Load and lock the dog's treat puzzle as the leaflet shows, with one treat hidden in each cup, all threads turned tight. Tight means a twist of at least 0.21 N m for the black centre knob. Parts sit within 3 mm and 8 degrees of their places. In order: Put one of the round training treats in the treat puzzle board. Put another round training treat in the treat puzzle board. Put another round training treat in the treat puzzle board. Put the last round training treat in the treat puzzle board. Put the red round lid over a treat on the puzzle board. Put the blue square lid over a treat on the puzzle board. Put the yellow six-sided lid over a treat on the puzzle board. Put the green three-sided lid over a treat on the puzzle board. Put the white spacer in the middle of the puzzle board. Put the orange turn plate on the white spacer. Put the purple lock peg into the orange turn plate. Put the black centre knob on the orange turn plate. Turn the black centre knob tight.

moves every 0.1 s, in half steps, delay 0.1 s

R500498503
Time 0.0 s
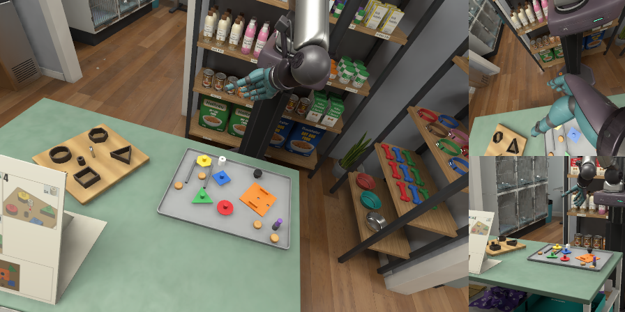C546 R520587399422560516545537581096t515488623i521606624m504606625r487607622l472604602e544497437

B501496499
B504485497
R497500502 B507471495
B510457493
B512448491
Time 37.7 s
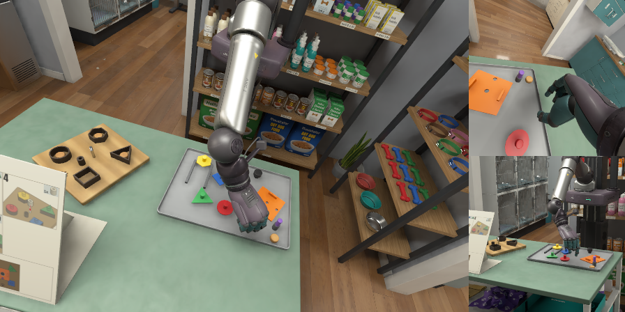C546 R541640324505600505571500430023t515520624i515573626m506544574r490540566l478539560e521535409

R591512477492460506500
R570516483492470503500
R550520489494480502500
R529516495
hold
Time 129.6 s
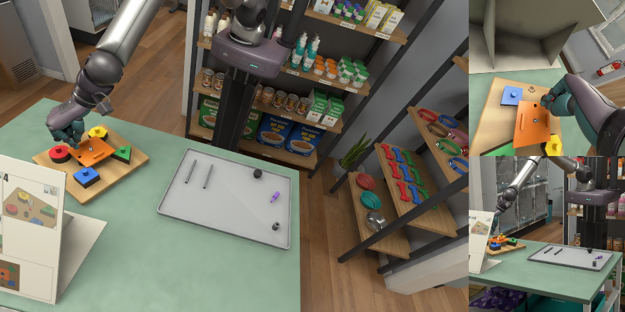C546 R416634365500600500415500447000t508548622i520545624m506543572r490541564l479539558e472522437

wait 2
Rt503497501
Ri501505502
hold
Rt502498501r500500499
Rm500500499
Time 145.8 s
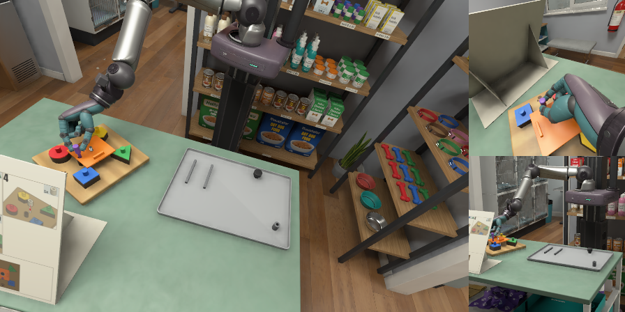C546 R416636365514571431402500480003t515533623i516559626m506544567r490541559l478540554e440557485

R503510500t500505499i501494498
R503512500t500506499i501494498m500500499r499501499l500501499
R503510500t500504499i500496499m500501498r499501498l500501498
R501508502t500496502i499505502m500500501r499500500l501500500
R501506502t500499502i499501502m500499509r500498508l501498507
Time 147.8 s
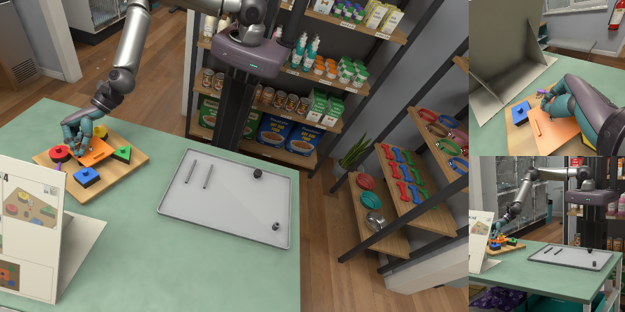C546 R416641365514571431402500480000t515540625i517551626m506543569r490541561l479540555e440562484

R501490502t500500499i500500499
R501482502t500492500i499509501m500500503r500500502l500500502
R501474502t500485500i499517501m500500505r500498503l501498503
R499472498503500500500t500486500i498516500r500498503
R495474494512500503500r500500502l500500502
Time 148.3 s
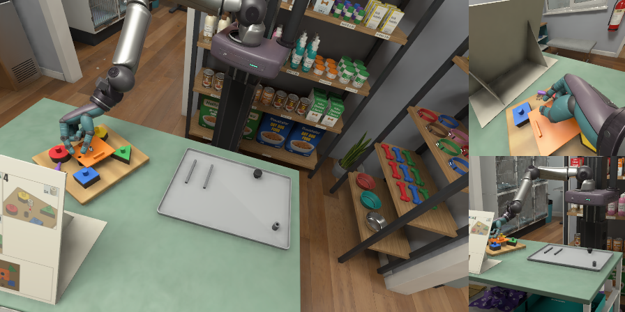C546 R416638365514571431402500480012t515527624i516566626m506543573r490539564l479538558e440558484

R490480487525500506500
R485486484535500508500r500501501
R481490479540500509500r500500501l500500501e552396378
R478494479543502509500e562412375
R480496478543502509500
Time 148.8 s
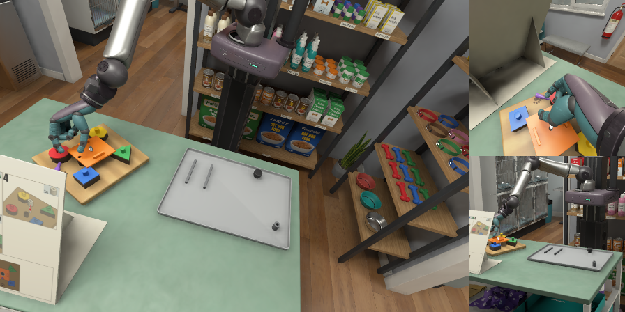C546 R412637362511586449402500480017t515524624i515569625m507543574r490540566l478539560e448539464

R480498478543502509500
R483500478545502508500t500501500
R484504480545502508500
R485510481545500508500
R487512480545500508500
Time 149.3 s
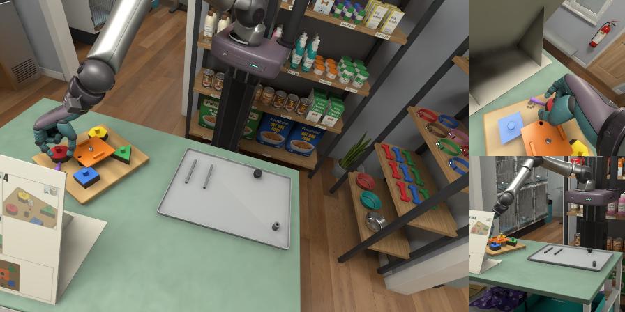C546 R407638359504598479402500481017t515525624i515569625m507543574r490540566l478539560e456538447

R485514481542500508500
R488516484532500505500
R490518490518500504500
R492514496
hold
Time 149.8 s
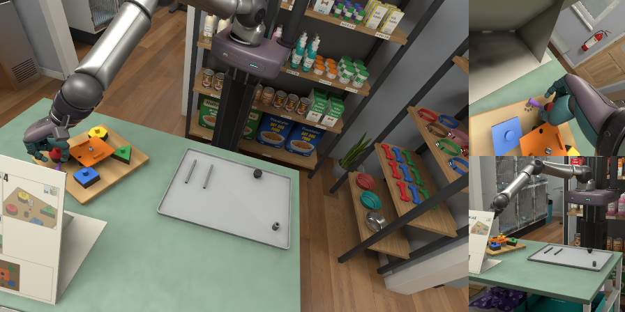C546 R405641356501600499402500481017t515525624i515569625m507543574r490540566l478539560e460548438

R498502501501500502500
hold
hold
hold
R503510490500498500500
R504522482
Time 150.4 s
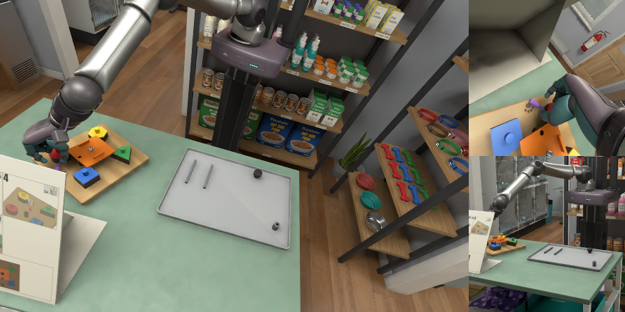C546 R404642356500600500402500481017t515525624i515569625m507543574r490540566l478539560e460549437

R505532481
R506532485500498500500
R504528492
R502520496
R502512499
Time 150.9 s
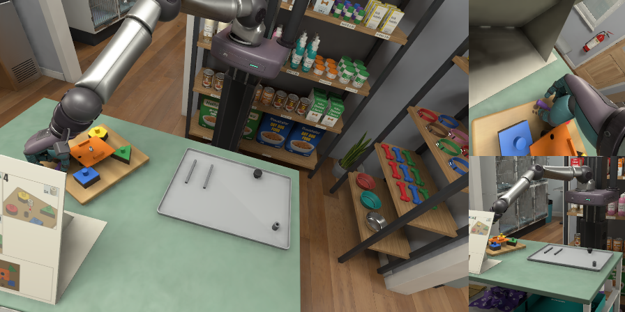C546 R405648352500600500402500480017t515525624i515569625m507543574r490540566l478539560e462556434

R501506502
hold
hold
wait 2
Rt500504500i500496500
hold
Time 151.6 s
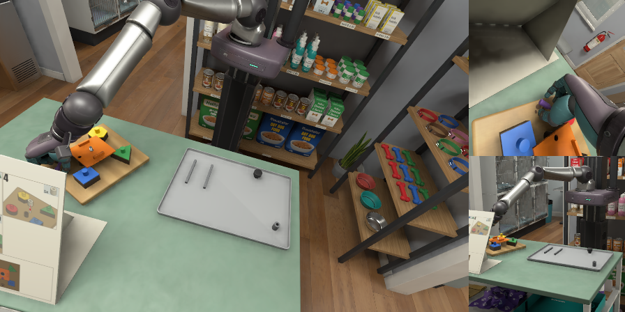C546 R405649352500600500402500480016t515525624i515569625m507543574r490540566l478539560e462557434

Ri500496500
Rt500503500i500496500
Rt500503500i500496500
Rt500503500i500496500
Rt500503500i501495500
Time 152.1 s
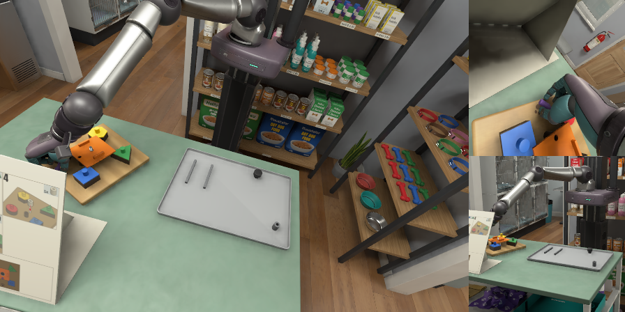C546 R405649352500600500402500480008t515531624i515563626m507543574r490540566l478539560e462557434

Rt500503500i501494500
Rt500503501i501494500
Rt500499500i500498499
Rt500503499i500494498l501500499
Rt501509497i501491497m500500497r500500498l501500498
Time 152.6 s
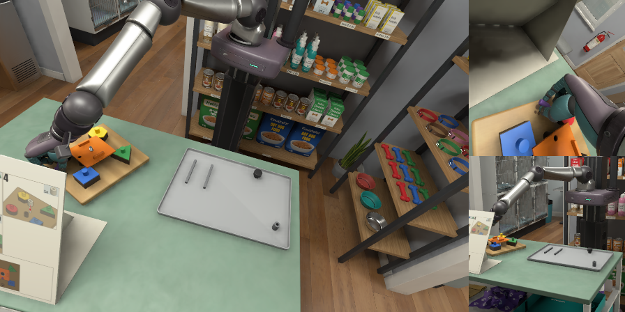C546 R405649352500600500402500480004t515532625i516559626m506543574r490540566l478539560e462557434

R502496503t501512496i502489496r500500497l501500497
R502486503m500500497r500500497
R504474502500498500500t501512496i502489496m500500497r500500497l501500497
R510456503500492500500m500500497r500500497
R522446503500484500500t501511497m500500497r500500497l500500498
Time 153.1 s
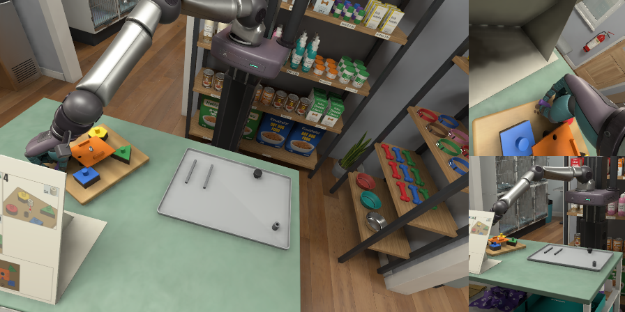C546 R405648352500600500402500479002t515533624i516558625m507544570r490540562l479539556e462555434

R538444503500472500500m500500497r500500497l500500498
R555450505499462498500
R569460504499454498500m500500497r500501498l500501498
R576470504499452498500
R582480504500450500500
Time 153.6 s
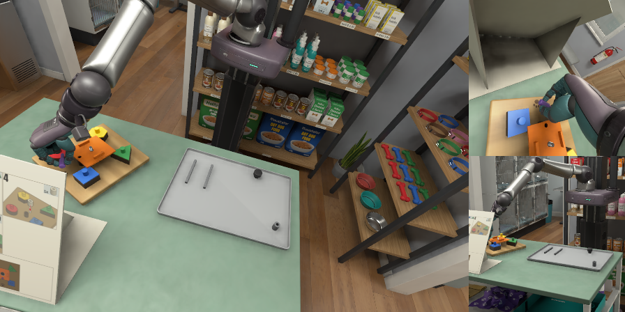C546 R415637353500600500410500457002t515533624i516558625m507544565r490540558l479540553e459539442

R582488504500450500500m500501498r499501499l500501499
R583494506500450500500
R583498506499452498500
R583502506499452498500r500501499l500501499
R582504504499452498500
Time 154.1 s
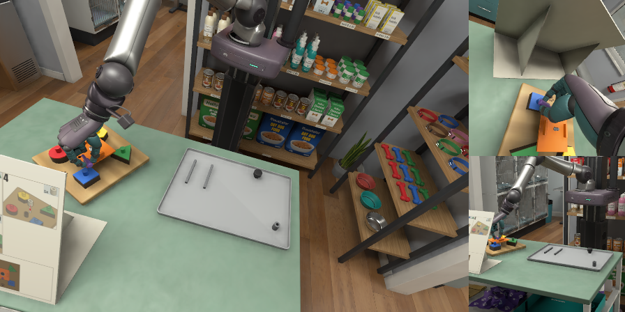C546 R432635353500600500431500427003t515533624i516558625m507545563r490541557l478541551e458532447

R582504504500450500500
R582506504500450500500
R583508506500450500500
R583508506499452498500
R583510506499452498500
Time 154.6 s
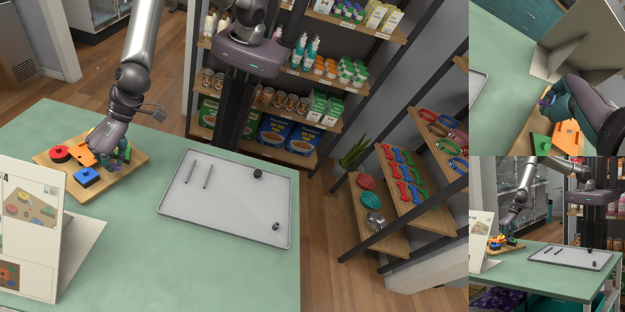C546 R449637354500600500462500408003t515533624i516558625m507545563r490542556l478542551e457531450

R582510504500452500500
R582510504500452500500
R582510504500450500500
R583510506499450498500
R583510506499450498500e468572520
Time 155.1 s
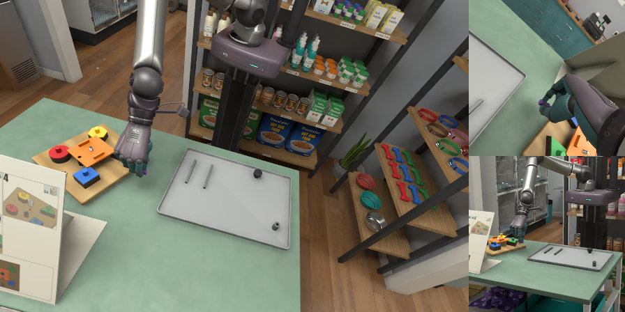C546 R465639354500600500492500400003t515533624i516558625m507545563r490542556l478542551e454535452

R578510505500456500500e452630540
R554504504500470500500t502512497i501490497r500501500e453652550
R522500503e466622542
Re486560524
hold
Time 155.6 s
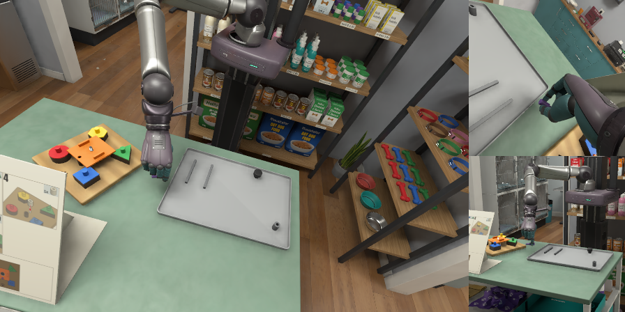C546 R478641355500600500520500402002t515534624i516559626m507545563r490543556l478542551e446559461

hold
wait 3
Rt501510497i502488496
hold
R500500503e502492496
hold
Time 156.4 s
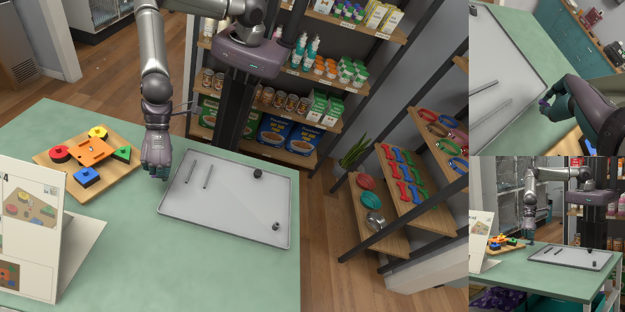C546 R478641355501600500520500402002t515534624i516559626m507545563r490543556l478542551e446559461

hold
hold
R501496502t501509497i502489496
Rt501504499i501495499
Rt500499500i500501500
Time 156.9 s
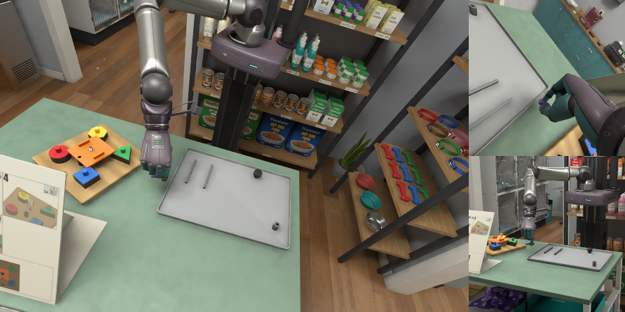C546 R478641355500600500520500402003t515534624i516558626m507545563r490543556l478542551e446558461

R501494502t500498500i499503500
R501482502t500496500i499504500
R501468502t500491500i499510500m500500502r500498502l500499501e498494507
R498458501t500493500i500508500m500499507r500499504l501498505e494510515
R497468502m500500505l500499504e494516515
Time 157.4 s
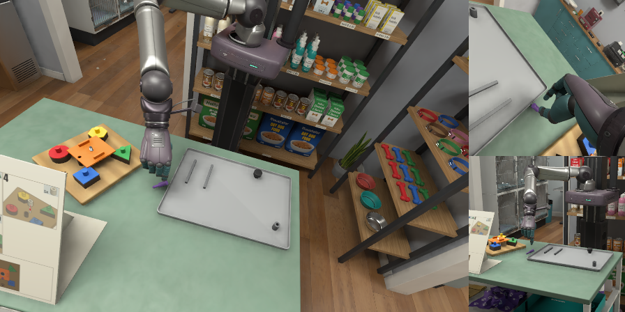C546 R478638355501600500520500402011t515529624i515564626m507545563r490542557l478541551e446557461

R498482501m500500503r500499506l501498504e496518508
Rm500498504r500499505l501498503
Rm500498504r500499505l501499503
Rr500500502
Rm499501502r500500501l500500501
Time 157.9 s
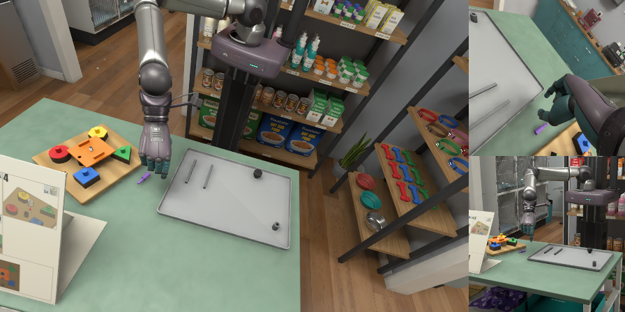C546 R477635355500600500520500402016t515525624i515570626m507542571r490540565l479538557e445560463

Rl500500501
Rm500501502
Rl500501501
R500498503498502501500t500496500i500504499
R492502506500508503500t500486500i500514499
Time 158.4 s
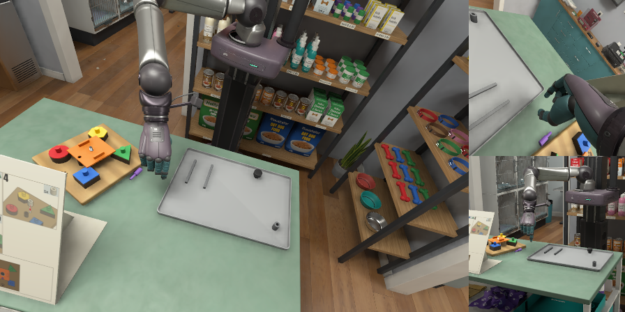C546 R477635355501600500520500402017t515524624i515570626m507543574r490540566l478539559e445560463

R480508510499514506500
R473512514497524510500
R470514516498532514500
R468514515500538516500
R468514515500540516500e504492492
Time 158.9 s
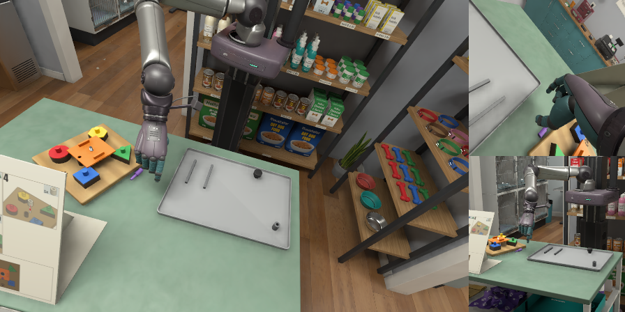C546 R472637357494600500505500400038t515511624i515583625m507543574r490540566l478539559e445555463

R467516513501540517500e505504486
R467514513501540517500e505508486
R467514513502542516500e507508479
R467516513502542516500e509508475
R467518513502540516500e511510471
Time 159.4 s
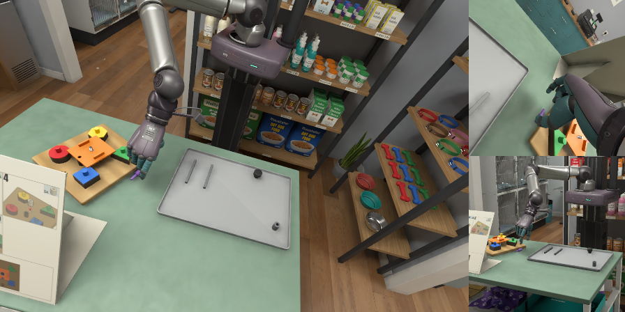C546 R465640359484599504479500402038t515510624i515583625m507543574r490540566l478539559e446556462

R469520512505538516500e511512471
R473522511504528512500
R477524510503518508500
R486518508
R492510506
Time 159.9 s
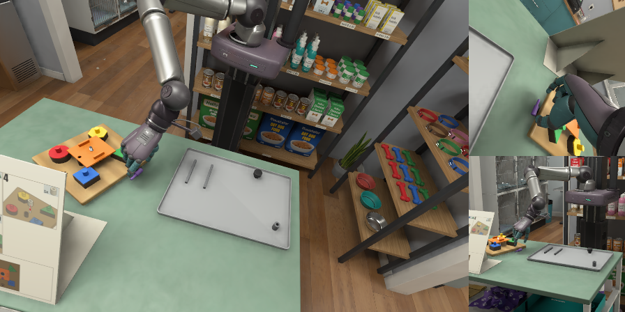C546 R458645362477597511455499411038t515510624i515583625m507543574r490540566l478539559e447559457

hold
hold
hold
hold
R503500500e509468485
Re521436468
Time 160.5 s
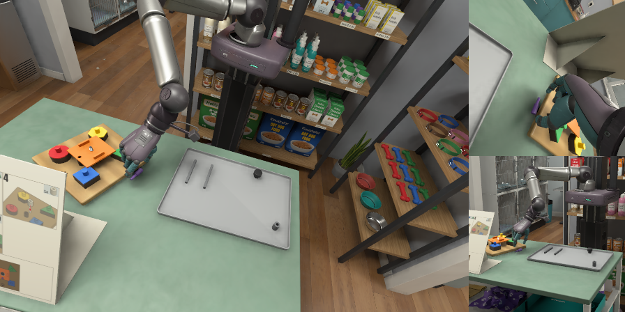C546 R457646362477597511455500411038t515510624i515583625m507543574r490540566l478539559e448558456

Re534408456
Re546400449
Re555402447
R500496503e562408446
Re566418445
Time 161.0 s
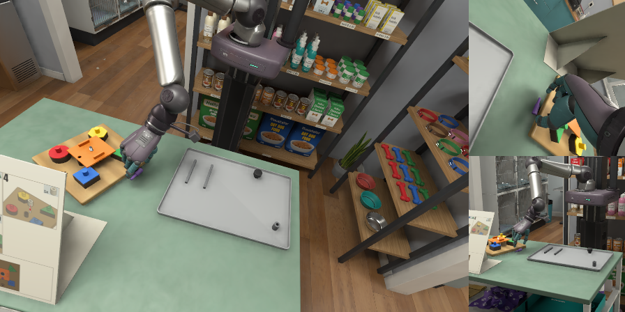C546 R458646362477597511455499411038t515510624i515583625m507543574r490540566l478539559e457538446

Re572426446
Re576436445
Re582444446
Re582452449
hold
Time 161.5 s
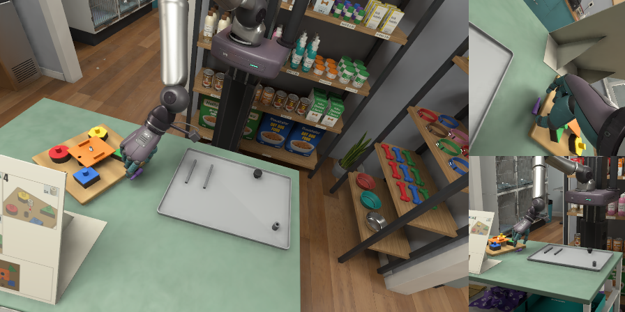C546 R458646362477597511455499411038t515510624i515583625m507543574r490540566l478539559e469526437

Re534486478
hold
hold
hold
hold
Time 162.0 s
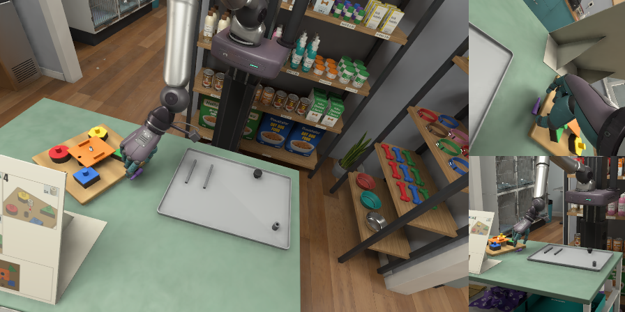C546 R458646362477597511455499411038t515510624i515583625m507543574r490540566l478539559e477522432

R495508504500502500500
R491520505500504500500
R489530506500506500500
R489532506500506500500
R494530505
R495526504500502500500
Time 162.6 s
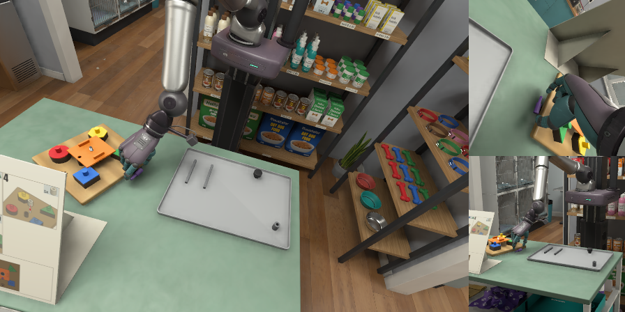C546 R456650363477597512452500412038t515510624i515583625m507543574r490540566l478539559e476526431

R497522502
R498516501
hold
hold
R500500503
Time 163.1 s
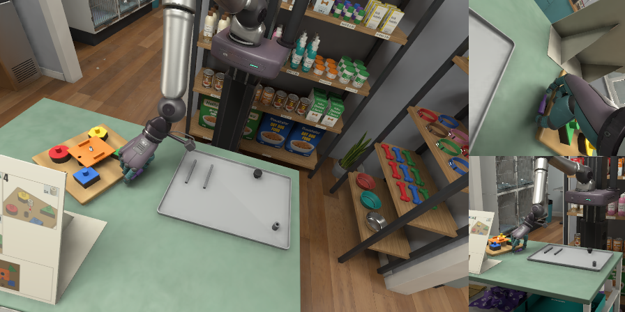C546 R455655363477597513451500413038t515510624i515583625m507543574r490540566l478539559e475529430

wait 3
Rt500506500i500494500
hold
Rt500505500
Rt500504500i500496500
Ri500496500
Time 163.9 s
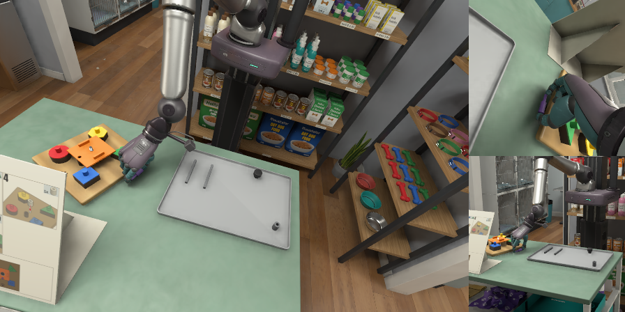C546 R455655363477597513451500413029t515516624i515577625m507543574r490540566l478539559e475530430

Rt500499500i500499500
Rt500504500i500496500m500500498r500500499l501500499
Rt500505500m500500497r500500497l501500497
R503496500t500507500i500495500m500500497
R510492500t501507499i501494499m500500497r500500497l500500497
R521490494500498500500i501493499m500500497r500500497
R531490491500492500500m500500497l500501498
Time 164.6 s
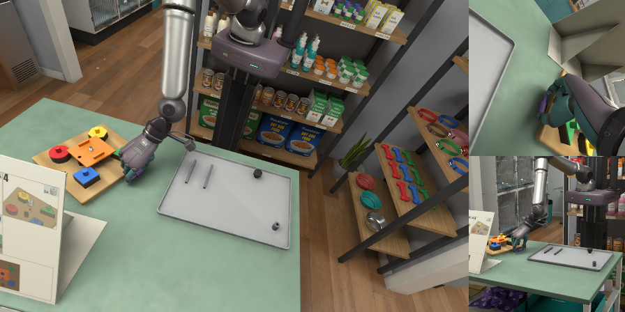C546 R456654363477597513451500413028t515517625i515577625m507544571r490540562l479539556e475529430

R540494486500482500500t500506499m500500497r500501498
R544496485500472500500
R543500487500470500500e495502504
R537502489500474500500
R529506492499484498500
